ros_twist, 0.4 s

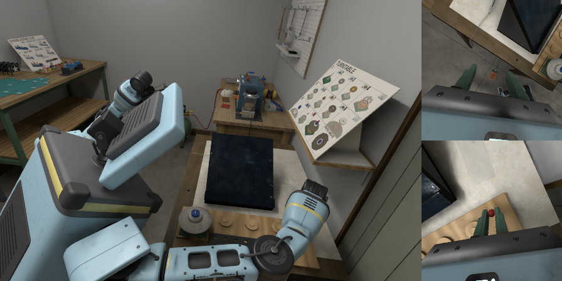R 727 -351 63, 30 16 -94, 48 -88 1, 15. L 484 272 281, 38 -19 -90, -42 -91 1, 65. Base. Camera 26 -569 756, 58 64 -51, 77 -63 8

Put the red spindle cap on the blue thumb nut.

right_twist: {linear: {x: -0.164, y: 0.113, z: 0.079}, angular: {x: 0.01, y: 0.01, z: -0.38}}
right_gripper: {position: 0.008}
left_twist: {linear: {x: 0.000, y: 0.000, z: 0.000}, angular: {x: 0.00, y: 0.00, z: 0.00}}
left_gripper: {position: 0.065}
cmd_vel: {linear: {x: 0.000, y: 0.000}, angular: {z: 0.000}}
